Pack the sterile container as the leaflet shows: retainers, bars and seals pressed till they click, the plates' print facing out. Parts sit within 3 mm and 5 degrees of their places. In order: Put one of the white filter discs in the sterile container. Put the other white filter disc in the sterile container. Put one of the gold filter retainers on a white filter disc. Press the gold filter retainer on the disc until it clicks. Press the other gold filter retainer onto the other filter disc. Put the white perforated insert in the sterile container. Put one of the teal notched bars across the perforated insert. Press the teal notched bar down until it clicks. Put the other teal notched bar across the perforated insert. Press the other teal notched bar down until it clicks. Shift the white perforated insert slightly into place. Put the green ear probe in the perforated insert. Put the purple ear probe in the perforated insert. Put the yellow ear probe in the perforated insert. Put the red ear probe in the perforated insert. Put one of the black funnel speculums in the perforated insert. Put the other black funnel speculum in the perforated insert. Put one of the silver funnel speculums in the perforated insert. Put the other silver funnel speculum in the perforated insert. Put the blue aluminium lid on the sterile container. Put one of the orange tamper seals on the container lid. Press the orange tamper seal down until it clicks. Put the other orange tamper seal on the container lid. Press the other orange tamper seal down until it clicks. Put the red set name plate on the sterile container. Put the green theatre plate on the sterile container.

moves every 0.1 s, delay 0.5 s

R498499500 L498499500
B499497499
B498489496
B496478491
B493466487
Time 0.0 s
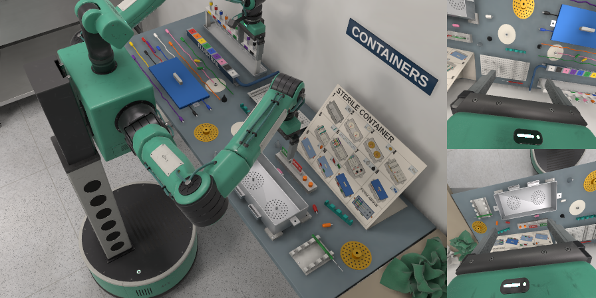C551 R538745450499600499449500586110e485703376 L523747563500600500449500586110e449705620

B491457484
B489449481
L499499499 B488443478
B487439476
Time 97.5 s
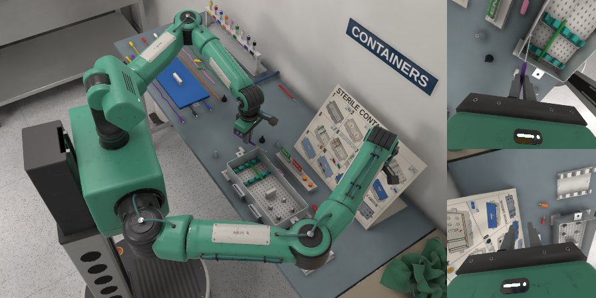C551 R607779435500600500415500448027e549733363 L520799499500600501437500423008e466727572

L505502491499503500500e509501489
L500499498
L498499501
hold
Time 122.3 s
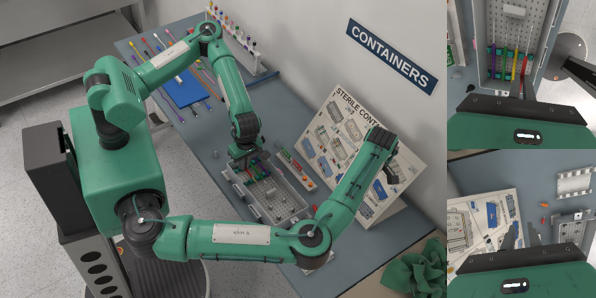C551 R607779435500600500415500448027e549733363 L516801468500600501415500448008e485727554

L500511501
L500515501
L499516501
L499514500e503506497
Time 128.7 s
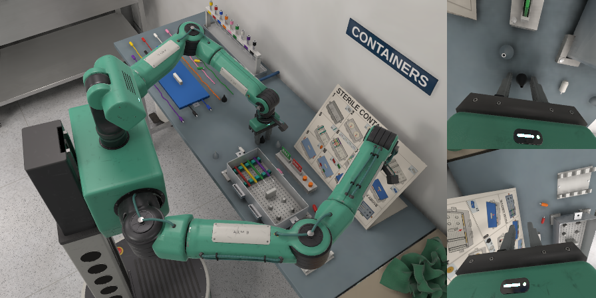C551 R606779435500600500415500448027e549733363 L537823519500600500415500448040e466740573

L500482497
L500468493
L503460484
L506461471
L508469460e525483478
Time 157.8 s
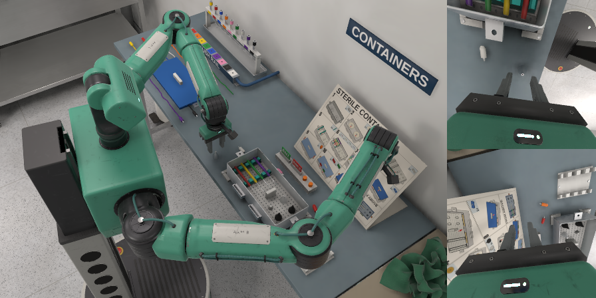C551 R607779435500600500415500448027e549733363 L491811499500600500415500447041e453732581

L499515499
L499513500
L499509500
L499505500
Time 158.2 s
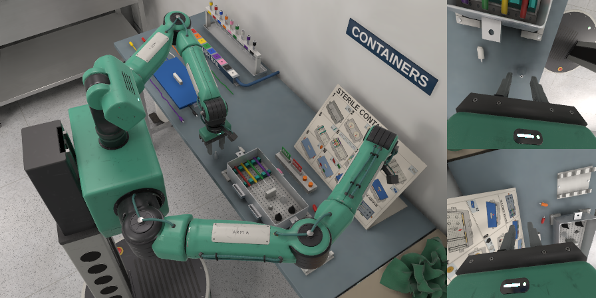C551 R606779435500600500415500448027e549733363 L491814499500600500415500447041e454734580

hold
hold
L500499499500500500460
hold
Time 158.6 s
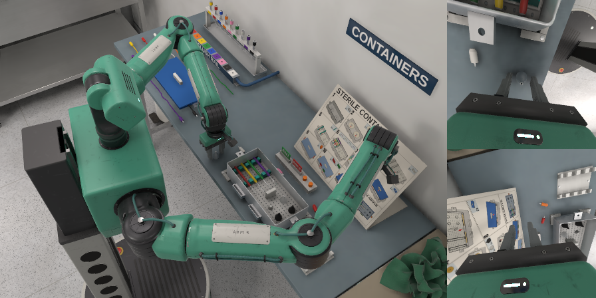C551 R606779435500600500415500448027e549733363 L491820498500600500415500447041e455738580

L499499500
hold
hold
L499495499
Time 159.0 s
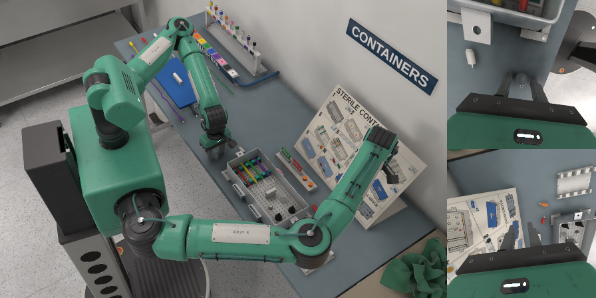C551 R606779435500600500415500448027e549733363 L491822499500600500415500447041e455739580

L499489499
L500476499e498485500
L501464497e499477498
L506457490e505475495
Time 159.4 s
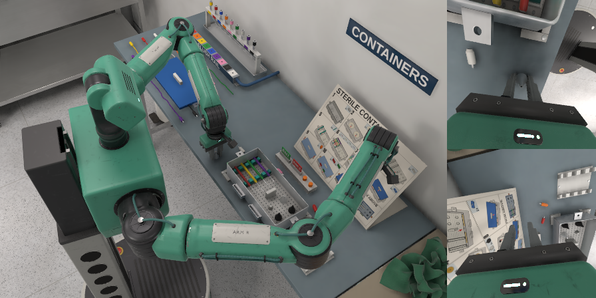C551 R606779435500600500415500448027e549733363 L491822499500600500415500447024e455739580

L512457482e515476489
L521469472e531483478
L527483464500501500500e541491471
L530494459e545496465
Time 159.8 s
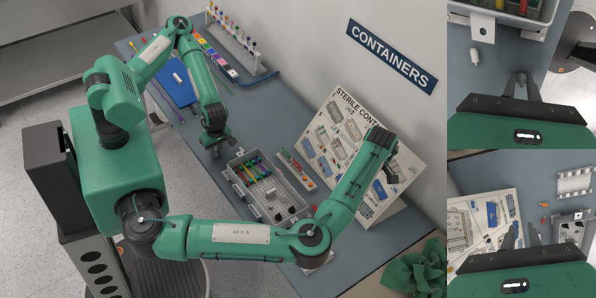C551 R606779435500600500415500448027e549733363 L491817499500600500415500447024e455736580

L531498459e542497464
L531499459
L530499459
L530499459
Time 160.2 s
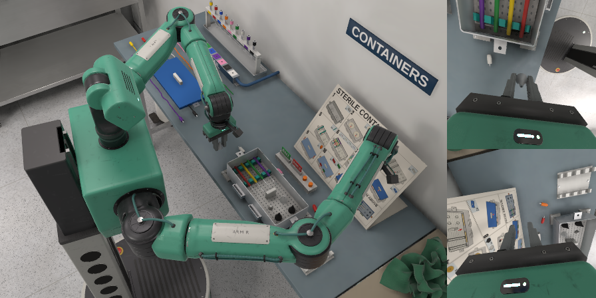C551 R606779435500600500415500448027e549733363 L495802493500600500415500447024e461726575

L531499460500501500500
L531500460
L531500460
L530501460
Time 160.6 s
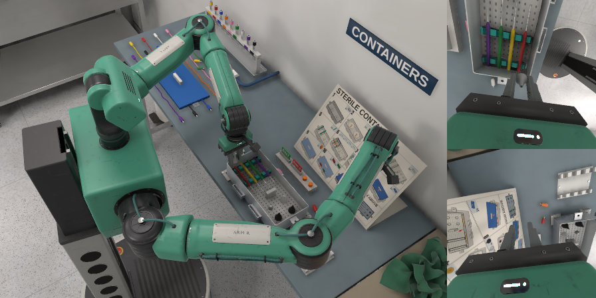C551 R607779435500600500415500448027e549733363 L509800476500600500415500448024e479724559

L529501461
L525503467
L519505476
L510504489
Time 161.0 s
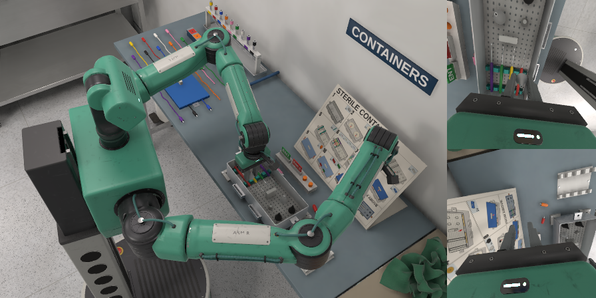C551 R607779435500600500415500448027e549733363 L524800456499600501414499448024e493726542

L502501498
hold
hold
hold
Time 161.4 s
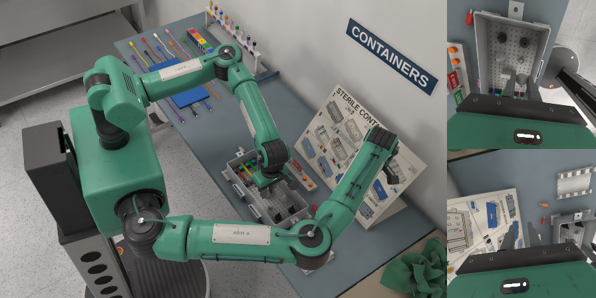C551 R607779435500600500415500448027e549733363 L536801440499600501414500448024e501729524

L499499500
L499503500
L499510501
L499517501e501509500
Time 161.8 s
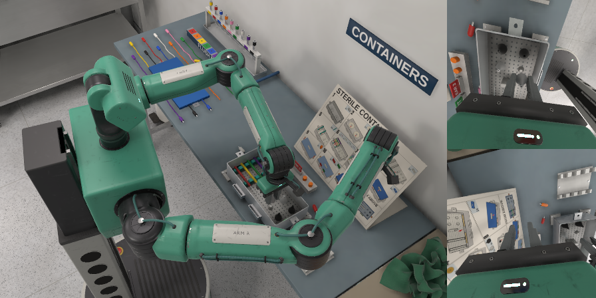C551 R606779435500600500415500448027e549733363 L539802436500600500414500448024e503730521

L499520501e502509497
L499520501
L499518500
L499513501
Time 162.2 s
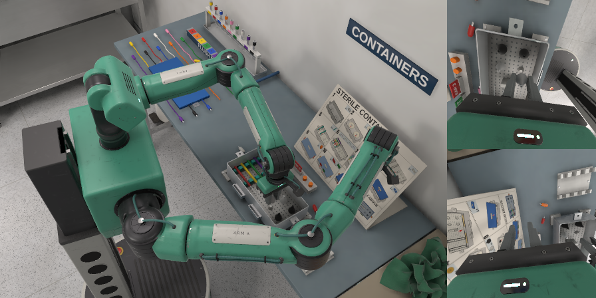C551 R607779435500600500415500448027e549733363 L539803436500600500414500448024e503730521

L499508501
hold
L499501500
hold
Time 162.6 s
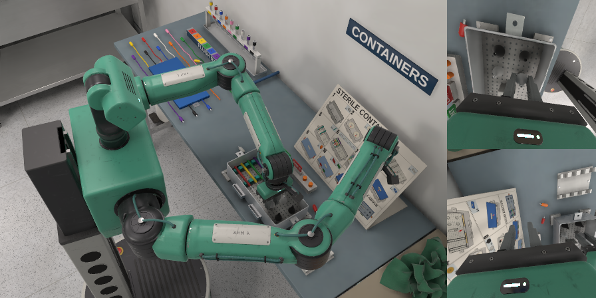C551 R607779435500600500415500448027e549733363 L539811436500600500414500448024e503734520

hold
hold
hold
hold
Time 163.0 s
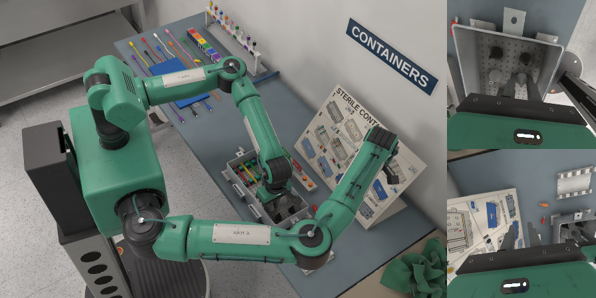C551 R607779435500600500415500448027e549733363 L539815437500600500414500448024e504736520

L498499501
hold
hold
hold
L499499501500500500510
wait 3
L498496500
L498491500
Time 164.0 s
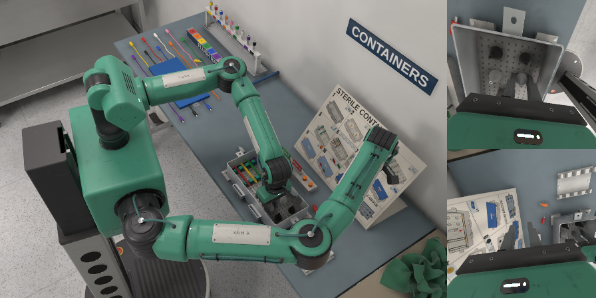C551 R607779435500600500415500448027e549733363 L539815437500600500414500448024e504737520

L499486501
L499483501
L496476505
L491467513
L485465525500497499540
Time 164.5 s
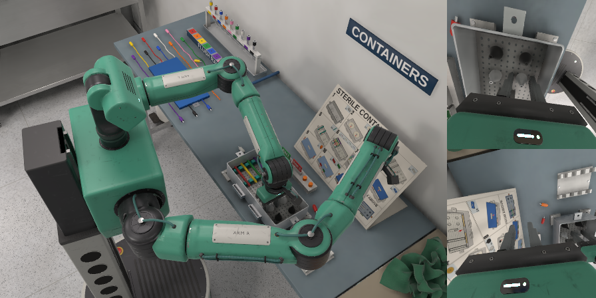C551 R607779435500600500415500448027e549733363 L539815437500600500414500448034e503736520

L478473536500492500540
L475483544500488500540
L474490547500487500500
L473494548500487500500
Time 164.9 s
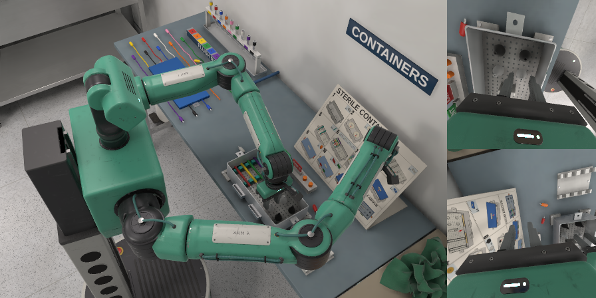C551 R607779435500600500415500448027e549733363 L539808437500600500414500448034e503732521

L472497547500487501500e469495544
L473499548500487501500e466496543
L473499548500487500500
L472500548500487500500
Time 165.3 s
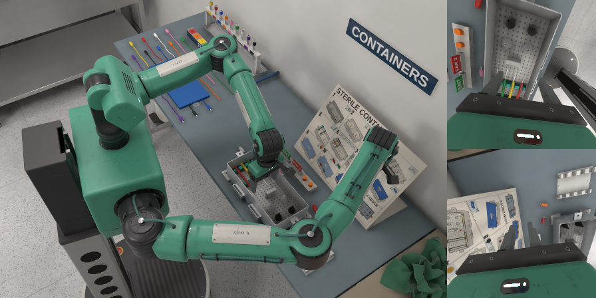C551 R606779435500600500415500448027e549733363 L531796451500600500420501440086e496725536

L472500547501487500500
L473500547501487501500
L473499547500488501500e453502532
L473499547500488500500e449504531
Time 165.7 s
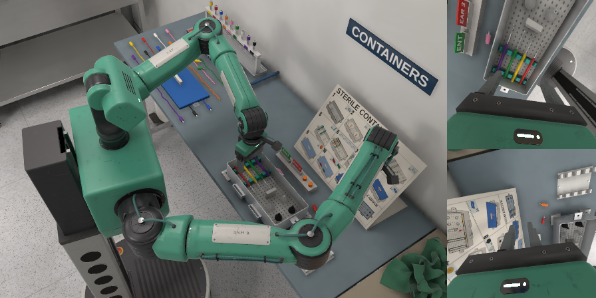C551 R607779435500600500415500448027e549733363 L520795472500600500433500426086e482722555

L473499547500487500500e447505527
L473500547500487500500
L473499546501487500500
L473499547501487501500
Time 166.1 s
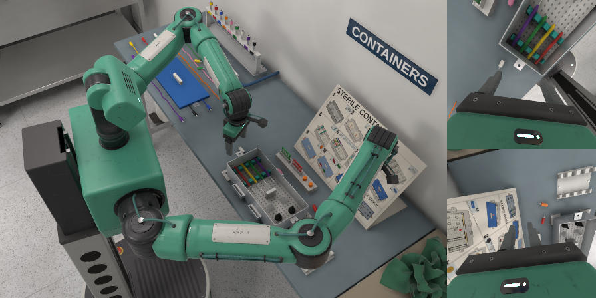C551 R606779435500600500415500448027e549733363 L510795490501600500447500415086e464723572

L473499546500487501500
L473500547500488500500e442513508
L473499546501488500500e443513505
L473499546501487500500e447514500
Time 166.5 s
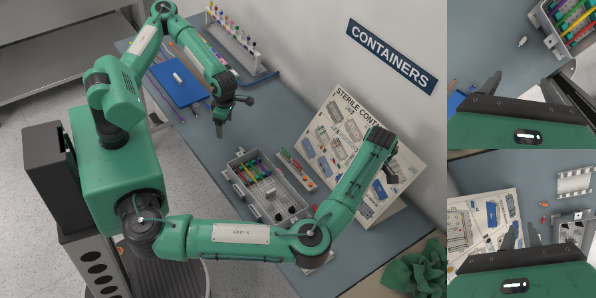C551 R606779435500600500415500448027e549733363 L498795513501600499466500406086e440725585

L474499546500487500500
L474499546500487500500
L474499546501487501500
L473499546501488501500
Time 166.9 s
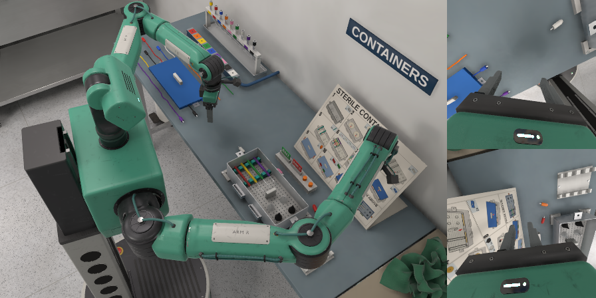C551 R606779436500600500415500448027e549733363 L487795533500600499484499401086e414731592

L473499546500488500500
L473500546500487500500
L474500546501487500500
L474502546501487500500e477511489
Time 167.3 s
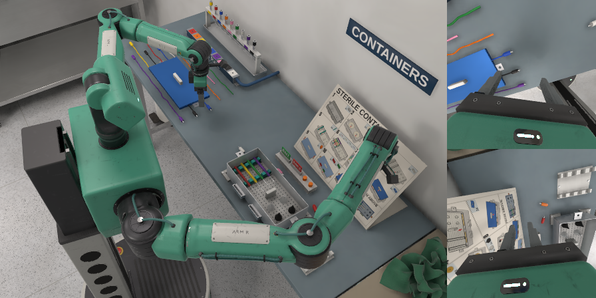C551 R606779436500600500415500448027e549733363 L476795554501600499504499400086e389738591

L474504545501487500500e481511490
L475509544500487500500e484511491
L475515543500487500500
L480521535501489500500
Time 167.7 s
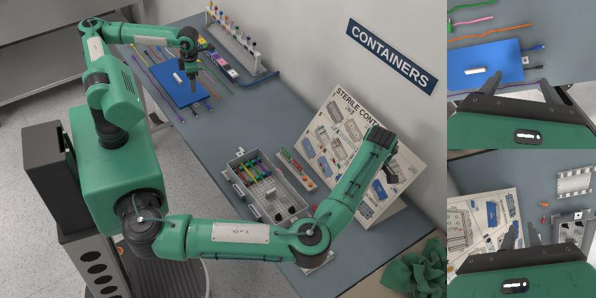C551 R606779436500600500415500448027e549733363 L465795574500600499523499403086e372745586

L487525521501492500500
L494520509501496500500
L498510502
hold
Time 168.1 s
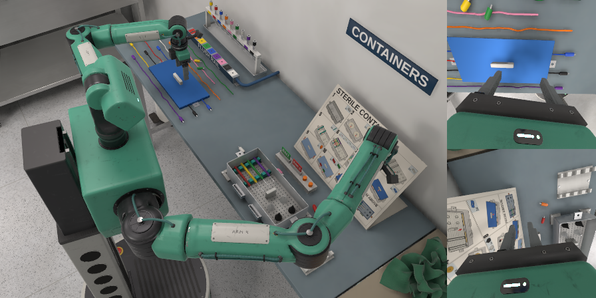C551 R606779436500600500415500448027e549733363 L454798595500600499541499409086e361750581

hold
hold
hold
hold
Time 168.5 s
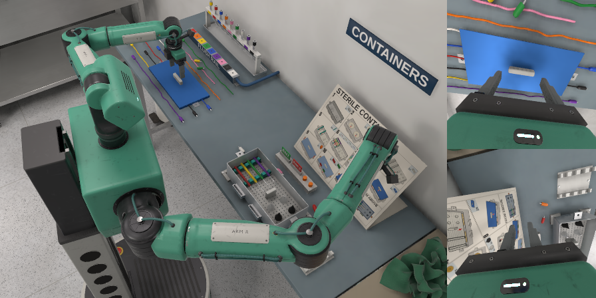C551 R606779436500600500415500448027e549733363 L448806605501600499552499414086e358751579

L501498498
hold
L500498498
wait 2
L498505498
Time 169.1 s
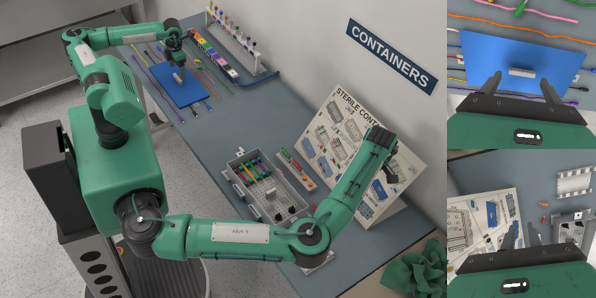C551 R606779436500600500415500448027e549733363 L448808606500600500552500414086e358751579

L497512497
L498516497
L499517498
L499515499
L499512499e504500502
